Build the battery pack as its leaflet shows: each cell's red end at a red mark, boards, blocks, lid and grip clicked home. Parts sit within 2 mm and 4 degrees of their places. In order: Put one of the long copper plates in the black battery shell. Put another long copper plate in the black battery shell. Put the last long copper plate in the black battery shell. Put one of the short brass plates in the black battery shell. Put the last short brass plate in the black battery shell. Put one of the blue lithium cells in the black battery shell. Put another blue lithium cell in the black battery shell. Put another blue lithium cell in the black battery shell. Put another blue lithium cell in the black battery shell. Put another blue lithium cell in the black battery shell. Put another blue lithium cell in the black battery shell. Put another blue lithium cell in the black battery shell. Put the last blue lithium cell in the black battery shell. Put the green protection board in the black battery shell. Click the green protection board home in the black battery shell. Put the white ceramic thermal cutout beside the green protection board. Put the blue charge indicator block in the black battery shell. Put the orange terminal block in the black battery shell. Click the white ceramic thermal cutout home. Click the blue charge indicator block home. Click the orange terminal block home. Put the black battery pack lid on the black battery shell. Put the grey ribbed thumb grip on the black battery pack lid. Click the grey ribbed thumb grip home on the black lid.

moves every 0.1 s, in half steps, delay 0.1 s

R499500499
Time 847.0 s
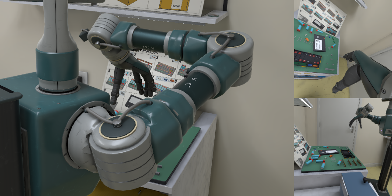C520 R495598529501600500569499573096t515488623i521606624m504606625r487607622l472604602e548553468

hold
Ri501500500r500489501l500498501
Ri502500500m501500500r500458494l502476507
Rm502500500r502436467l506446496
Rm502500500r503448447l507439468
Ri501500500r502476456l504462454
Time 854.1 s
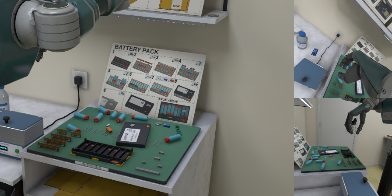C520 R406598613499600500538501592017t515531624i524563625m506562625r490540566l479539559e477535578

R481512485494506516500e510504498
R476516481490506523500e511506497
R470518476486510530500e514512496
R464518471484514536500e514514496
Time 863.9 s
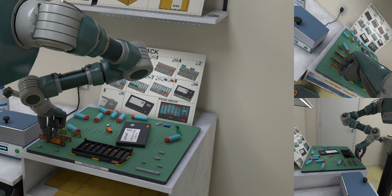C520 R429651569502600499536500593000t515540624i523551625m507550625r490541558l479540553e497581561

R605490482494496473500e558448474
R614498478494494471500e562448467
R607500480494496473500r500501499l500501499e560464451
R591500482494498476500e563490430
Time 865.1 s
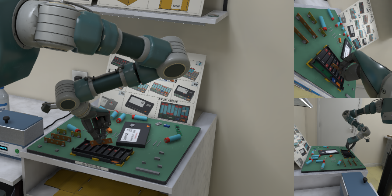C520 R471650562536593493530495595000t515540624i523551625m507550625r490542556l478542551e521573538

hold
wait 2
R493508499499492501500e506504484
R490516499499486501500e510512474
R491518498499488501500e507516474
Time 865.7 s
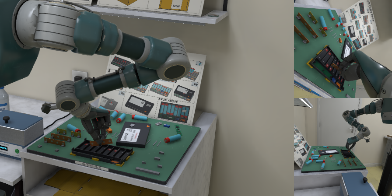C520 R471650562536593494528496596000t515540624i523551625m507550625r490542556l478542551e522573537

R494516497e506516478
R496510496i499494498m499492495r500501499e503514481
R494504495e503512481
R494502492e503512481
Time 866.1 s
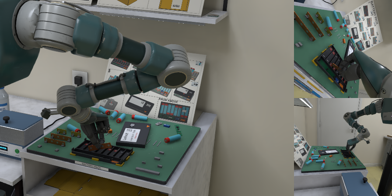C520 R470654562535593495523497597000t515540624i523552625m507550625r490542556l478542551e523577533

R494502492501502501500e506512478
R498504493505502512500e515504457
R503506494508502521500
R505508497510502525500
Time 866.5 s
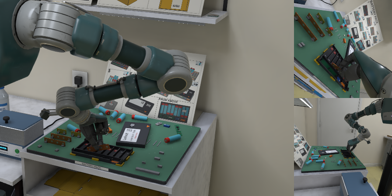C520 R469655561532595496524496597000t516540624i523552625m507550624r490543556l478542551e524580527

R504510498508504526500
R504510498508504524500
R503510497510504522500
R503508497508504518500
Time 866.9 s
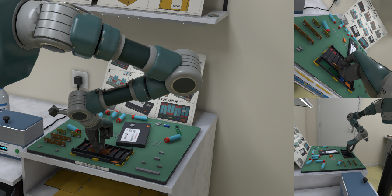C520 R470657561514599502527494596000t516540624i523552625m507550624r490543555l478542551e529576516

R501504499505502515500
hold
R499500499
hold
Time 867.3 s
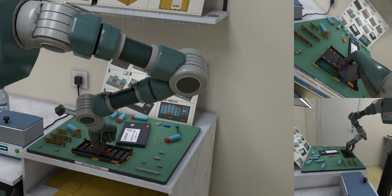C520 R470658560503600506529494595000t516540624i523552625m507550624r490543555l478542551e531574510

hold
Rt500507498i499497499m499496498
Rt500499500i500499500m500499500
Ri500501500m500501500
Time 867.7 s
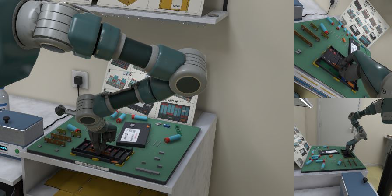C520 R470658560503600506529494595000t516539624i523552625m507550625r490543555l478542551e531574510

Rt500499500i500502500m500502500
Rt500499500i500503500m500503500
Rt500498500i500503500m500503500
Rt500491500i500508500m500510500r500499504l500498503
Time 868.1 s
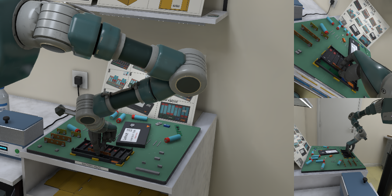C520 R470658560503600506529494595001t516537624i523554625m508553625r490543556l478542551e531574510

Ri500508500l500499503
Rt500495500m499507500r500498507l501498506
Rt499500500r500499504l501500504
Rr500500502l500500503
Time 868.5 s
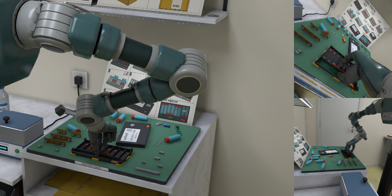C520 R470658560503600506529494595018t515529624i523562625m507562625r490541560l478540554e531574510

R497496500t500501500r500500502l500500502
R497492500
R499488499r500500502
R499484499r500500502l500500501
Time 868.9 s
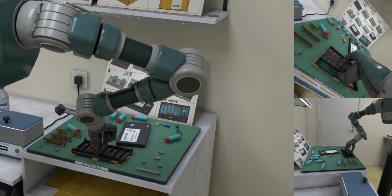C520 R470658561503600506529494595017t515531624i523563625m507562625r490541564l478540558e531573509

R497478500
R486474504500502500500
R472470510r500499501l501499501
R446476524499502501500
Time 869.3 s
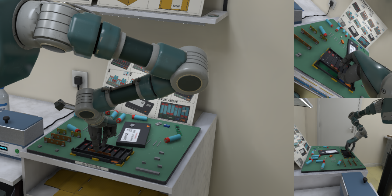C520 R470653561503600506530494595017t515531624i523563625m507562625r490541565l478540559e532572509

R420488538496504502500
R399496546496504502500e441560611
R389500548496504502500e424560612
R395498545496506502500e419554596
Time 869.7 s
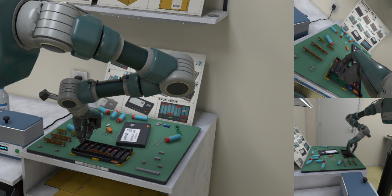C520 R454650568501600503532496595017t515531624i523563625m507562625r490540566l479539560e523582527

R409498539e423542576
R427502531499502501500e438530554
R446508521499502501500e455522535
R465512515499502501500
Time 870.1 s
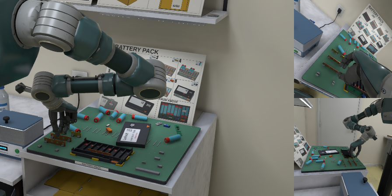C520 R434650577501600501535499594017t515531624i523563625m507562625r490540566l479539560e507591544

R481516507
R492516503
R496512499
hold
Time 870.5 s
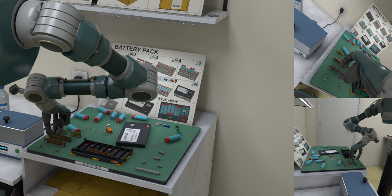C520 R430654579500600500536500593017t515531624i523563625m507562625r490540566l479539560e502594547

R497502500
hold
hold
hold
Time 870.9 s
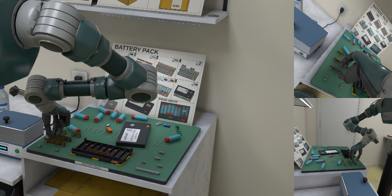C520 R429654579500600500536500593017t515531624i523563625m507562625r490540566l479539560e502595547

R500510497
R500520497t500505499i500497499m500498499r500500499l500500499
R500522497t500501500i500498500m500499500r500501500l500501500
R499516499t500503500i500499500l500500499
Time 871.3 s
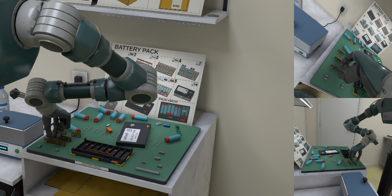C520 R430657579500600500536500593014t515533624i523561625m507562624r490540566l479539559e502596546

R499510499t501508498i500497499m499497499r500501498l500500498
Rt500500501i501500500m499500500r500499500l500499500
R496500499t500505498i500497499m500497499r500500499l500500499
Rt499496501i500501501m500501501r500500501l500500502
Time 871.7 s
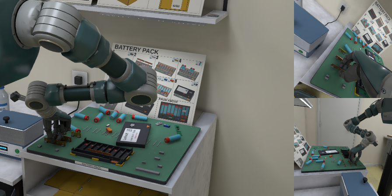C520 R430659579500600500536500593009t516536624i524560625m506560624r490540565l479539558e502596545

Rt500500501i500500501m501500501
Rt500500501i500498501m500497501
Rt500503500i500495500
Rt500505500i500494500m500495500
Ri500494500m500495500
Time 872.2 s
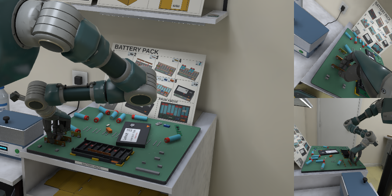C520 R430659579500600500536500593006t515537624i524557626m506558625r490541566l478539560e501597545

Rt500503500i500495500m500495500
Rt500502500i500497499m500495500
R499500499t500506498i499496499m500498499l501500499
Rt501513495i498494497m499496497r500500497l501500497
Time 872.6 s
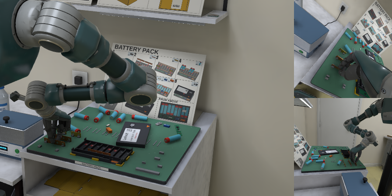C520 R430659579500600500536500593000t515539625i524553626m506553626r490541566l478539560e501597545

Rt502518493i497492497m499494496
Ri498492496m499494496r500500497l501500497
R499498499i498490496m500493496r500500497l501500497
R499486499
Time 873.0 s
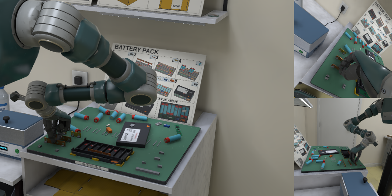C520 R430659579500600500536500593000t515541624i523553626m506553625r490541563l479539557e501597545

R499472499r500500497l500500498e503486511
R504460498498502496500r500500497l500500498e506480514
R517452499498502493500e512476511
R540458498496502486500r499501497l500501498e524470503
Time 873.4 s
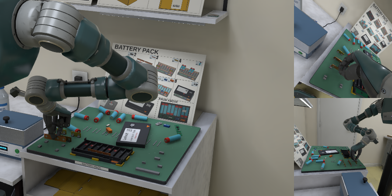C520 R431654579501600500536500593000t515541624i524552625m507553625r491540560l479539554e502594547

R564472498495502479500e532466497
R583486497492502474500e538464488
R592496496491504471500r500501499l500501499e539466484
R585500498493504472500e533468484
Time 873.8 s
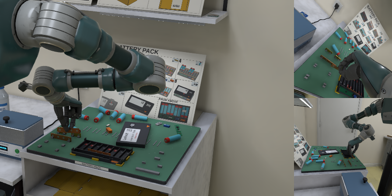C520 R445647579515599496537498593000t515541624i524552625m507553625r490541557l479540552e509587546

R572502498494502476500e527474484
R554504497495502482500r500502499l500501499e519482488
R537504498496502486500
R520506499
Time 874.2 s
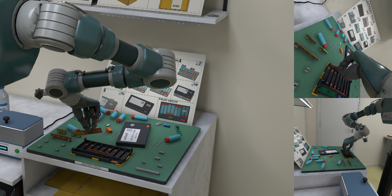C520 R462647578531594491539496592000t515541624i524552625m507553625r490542556l478541551e515582543

R507508498500500497500
R501508499
R497504500
hold
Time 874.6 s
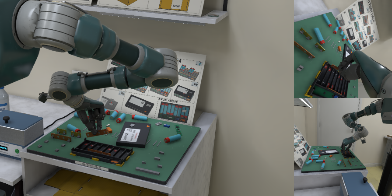C520 R465649578535593490539495592000t515541624i524552625m507553625r490543556l478542551e515582542

R496500499
hold
hold
hold
R496506502501504501500
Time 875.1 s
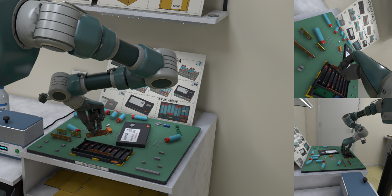C520 R465649578535593490539495592000t515541624i524552625m507553625r490543556l478542551e515582542

R495514503503508505500
R496516502
R499514501
R500510503
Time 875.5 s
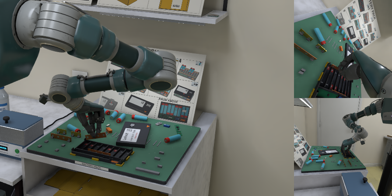C520 R464652579532594490543495590000t515541624i524552625m507553625r490543556l478542551e515583541

R499506504
R500502506
R500500506501500501500
R502502504505500510500
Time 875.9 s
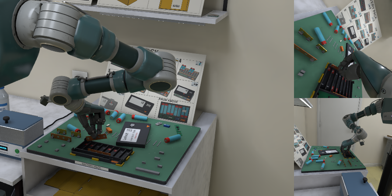C520 R465654580532594490542495590000t515541624i524552625m507553625r490543556l478542551e514584541

R503506500508498521500e528484466
R504510496511496526500
R503510494513496525500
R501510496511496523500
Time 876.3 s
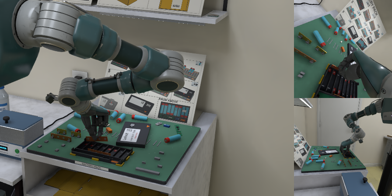C520 R466655580517598497541496591000t515541624i524552625m507553625r490543556l478542551e519581535

R501508499508496521500
R500508497508496518500
R500506497506496514500t503516494
R499504499503498508500
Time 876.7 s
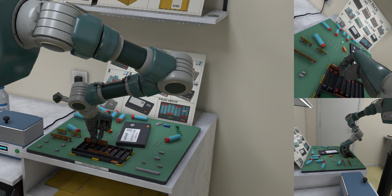C520 R466657580502600504539496592000t515541624i524552625m507553625r490543556l478542551e524580525

hold
hold
Rt502512495i498493497m499494497
Rt501504499i499498499m500498499
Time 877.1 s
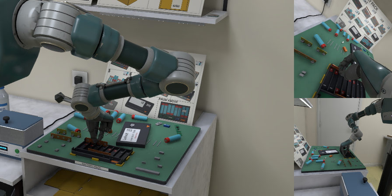C520 R466658580500600504539496592000t515541624i524552625m507553625r490543556l478542551e525579523

Rt500499500i500501500m500501500
Rt500499500i500501500
Rt500498500i500502500m500502500
Rt501498500i500502500m500502500
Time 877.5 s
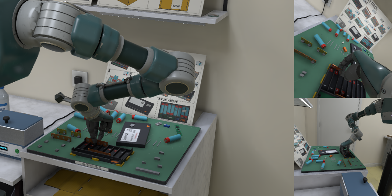C520 R466658580500600504539496592000t515540624i525553626m507555625r490543556l478542551e525579523

Rt501494500i501508500m500506500r500499501l500499501
Rt501490500i500509500m500507500r500499502
Rt500490500i499507500r500498506l500499504
Rt500492500r500499504l501497505
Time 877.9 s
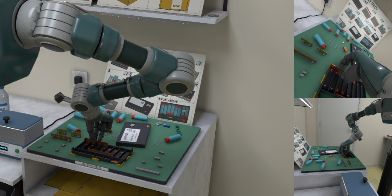C520 R466658580500600504539496592013t516534624i525561625m507561625r490542557l478541551e525579523

Rt499494501r500498507l501498506
R499498499r500499505l501500503
R497496497r500499504l500501503
R497492497l500500502
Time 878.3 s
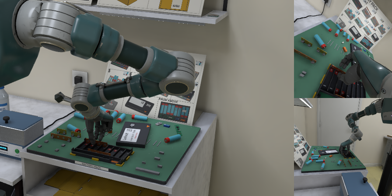C520 R466658580500600504539496592020t515527624i524563626m507562625r490540565l479539557e525579523

R499486499t500502500e504488504
R497480500t500504500
R492476500
R478474504499500499500
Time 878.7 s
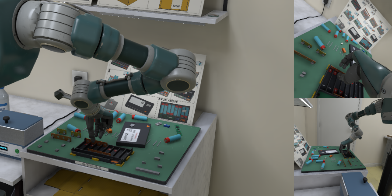C520 R466654580500600504539496592019t515529625i524563626m507562625r490540566l478539559e526577524

R457476509499498499500
R429486519497498500500e464522561
R407496526496498499500e443534581
R400500528496496499500e432538582
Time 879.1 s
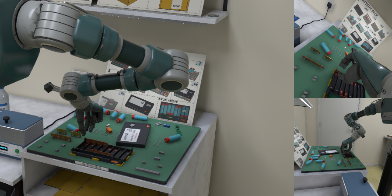C520 R454650583500600503538497592017t515530625i524563626m507562625r490540566l478539559e522580532

R406500523e433534569
R426504517497498500500e445526550
R447510511e456520533
R468516506
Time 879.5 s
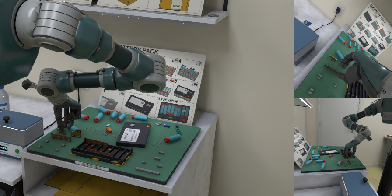C520 R436651588500600500536500593017t515530625i524563626m507562625r490540566l478539559e508587547

R483518504
R493514502
R496508499
hold
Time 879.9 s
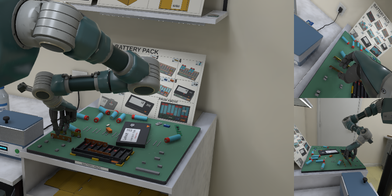C520 R433655589500600500536500593017t515530625i524563626m507562625r490540566l478539559e503590549

hold
hold
R497510497t500502500i500499500
R498520496500498500500t501508498i499496499m499497499r500500499l501500499
R498520496t500502500i500498500m499499500r500500501l501500500
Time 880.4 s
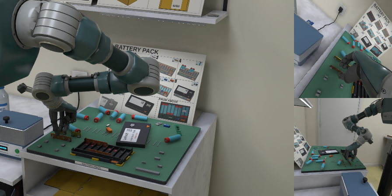C520 R433656589500600500536500593017t515531625i524563626m507562625r490540566l478539559e503591549

R499514499t501507498i500496499m500496499r500500499l500500499
R497508500t500498501i500500501m500500501r500500501l500500501
hold
Ri500501500m500501501
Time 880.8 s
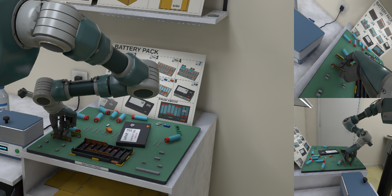C520 R433659588500600500535500594008t516537623i524559625m506559624r490540565l479539559e503592548

hold
Rt500503500i500496500m500497500
Rt500506500i500496500m500495500
Ri500495500m500495500
Rt499505500i500494500m500495500
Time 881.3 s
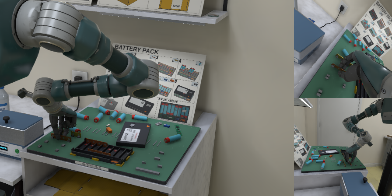C520 R433659588500600500535500594007t516536625i523557626m506558626r490540566l479539560e503592548

Rt499505500i500495500m500495500
Rt500502499i500499499m500498499
Rt501509497i499497498m500497498r500501498l500500499
Rt502515494i498494497m499494496r500500497l501500497
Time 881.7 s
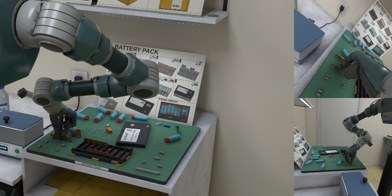C520 R433659588500600500535500594000t515540625i524554626m506554626r490540566l479539560e503592548

Rt502517493i498492497m499492496
R499498499i498491497r500500497l501501497
R499486499r500500497l501500497
R499472499m500491496e506484508
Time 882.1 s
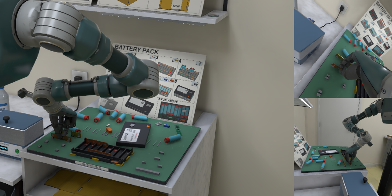C520 R433659588500600500535500594000t515542624i523554625m506554625r491540563l479539557e503592548

R507458495500500497500m500492496r500500497l500500498
R518450492500500494500
R546460482497502489500r499500497l500500498
R574474475495502485500e545464473
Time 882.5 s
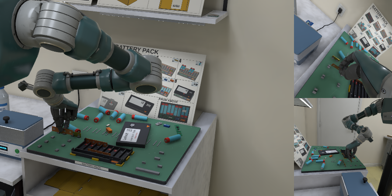C520 R436651587502600500535499594000t515542624i523553625m507553625r491540560l479539554e506588549

R596488465495502479500r500501498l500501498e557458460
R610496462494504476500e560458449
R611500460494504476500e558462439
R607502462493502478500r499501499l500501499e551458441
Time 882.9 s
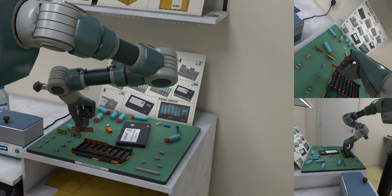C520 R456647581516599496537498593000t515542624i523553625m507553625r490541557l479540552e517580540

R595500467495502479500
R579500472495502482500
R560502478496502486500r500502499l500501500
R540504485498502490500
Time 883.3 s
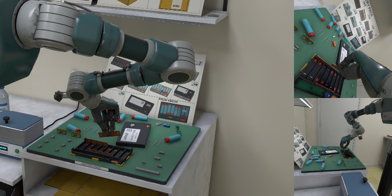C520 R479647573530595492538496592000t515542624i523553625m507553625r490541556l478541551e527572528

R522506490498500493500
R508508494
R501508499
hold
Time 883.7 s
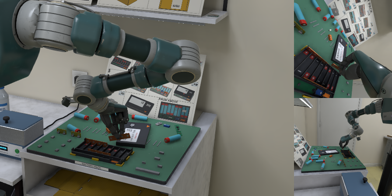C520 R485649571535593490538495592000t515542624i523553625m507553625r490543556l478542551e528571524

R497502500
hold
hold
hold
